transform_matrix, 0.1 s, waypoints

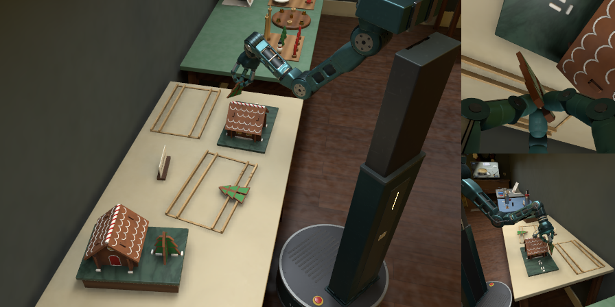R 607 100 183, 20 26 -95, -55 83 11, 6, tips 0 -10 149, 12 7 150, -9 5 149. Base. Camera -665 1169 1284, 58 -46 -68, -62 -78 0
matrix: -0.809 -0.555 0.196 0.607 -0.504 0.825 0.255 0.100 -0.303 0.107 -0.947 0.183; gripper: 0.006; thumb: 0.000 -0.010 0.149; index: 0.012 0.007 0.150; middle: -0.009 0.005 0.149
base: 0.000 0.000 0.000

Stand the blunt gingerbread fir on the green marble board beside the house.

matrix: -0.540 -0.800 0.263 0.576 -0.779 0.593 0.206 0.038 -0.320 -0.094 -0.943 0.156; gripper: 0.000; thumb: 0.000 -0.007 0.148; index: 0.003 0.002 0.146; middle: -0.004 0.002 0.146
base: 0.000 0.000 0.001
